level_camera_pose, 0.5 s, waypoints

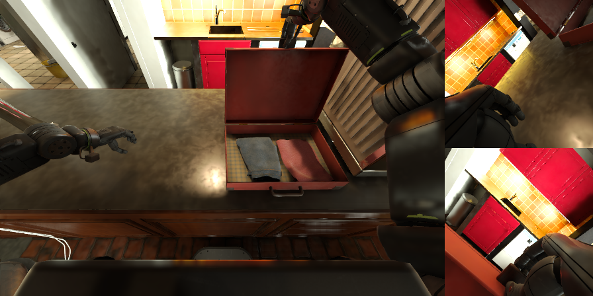R 221 184 616, 1 97 26, 0 -26 97, 9, tips 13 29 103, 18 50 105, 3 51 105, -11 49 102, -23 53 92. L -341 423 338, 7 98 16, -41 17 -90, 32, tips 13 -17 105, 17 -62 105, 3 -62 105, -10 -62 102, -23 -64 92. Base. Head 0 52. Camera 556, 0 79 61, 100 0 0
R555546404501597526500474597009t500500500i500500500m500500500r500500500l500500500 L415606335507598516459517410032t500500500i500500500m500500500r500500500l500500500 B500500500 E500500

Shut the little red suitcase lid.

R555544396500595532500468595000t500504499i500497500m500497499r501497499l500498500 L415606334507598516459517410032t500501500m500499500
